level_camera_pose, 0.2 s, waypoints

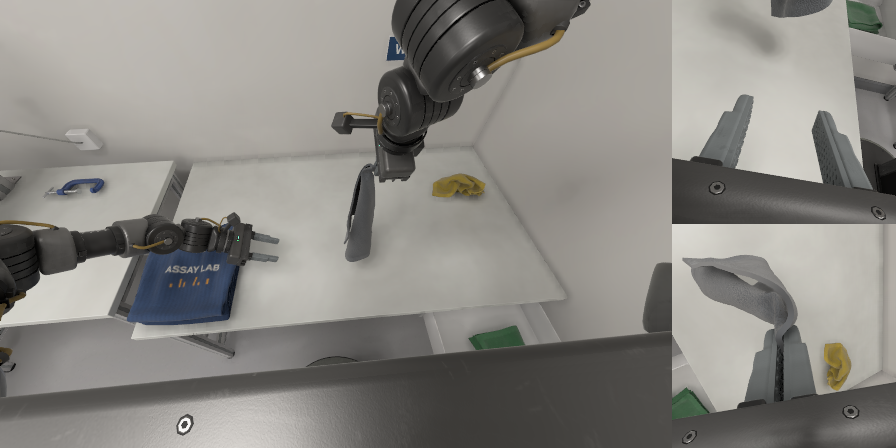R 87 337 371, -4 91 42, -8 -42 90, 3. L -182 636 352, 86 50 8, 9 0 -100, 49. Base. Head -5 55. Camera 1572, 0 82 57, 100 0 0
R522584343496591542492458590003 L454659338586550508509500400049 B500500500 E500500

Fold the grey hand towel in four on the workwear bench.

R522584343496591542492458590001 E501500
